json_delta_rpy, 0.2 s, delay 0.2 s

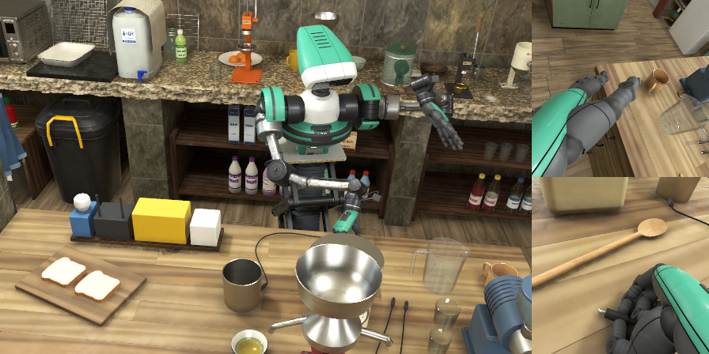R 664 -8 -4, 39 22 -89, 50 -87 0, 0, tips 18 35 106, 19 56 107, 7 44 73, -10 40 65, -22 39 58. L 500 287 334, 63 -50 -59, -38 -86 34, 48, tips 69 -87 87, 34 -144 97, 5 -157 98, -23 -148 94, -49 -123 83. Base. Camera 2040 -572 1209, -83 15 -54, 16 99 3

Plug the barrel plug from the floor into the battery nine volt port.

{"right": {"position": {"x": -19.3, "y": -33.0, "z": 20.6}, "rotation": {"roll": 5.1, "pitch": 1.0, "yaw": -3.0}, "thumb": {"thumb_x": -0.8, "thumb_y": -7.7, "thumb_z": 5.9}, "index": {"index_x": -2.0, "index_y": 5.8, "index_z": 4.8}, "middle": {"middle_x": 0.0, "middle_y": 0.0, "middle_z": -1.1}, "ring": {"ring_x": 0.0, "ring_y": 0.0, "ring_z": -1.3}, "little": {"little_x": -0.2, "little_y": 0.1, "little_z": -1.1}}}
